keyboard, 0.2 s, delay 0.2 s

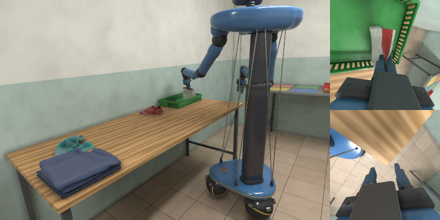R 746 374 2010, -7 99 14, -18 -15 97, 50. L 253 353 2231, 24 90 36, 58 -43 69, 10. Base. Camera 505, -1 26 97, 100 5 0

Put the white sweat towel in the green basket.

L> a8 f13 s11 i1 l1 x4
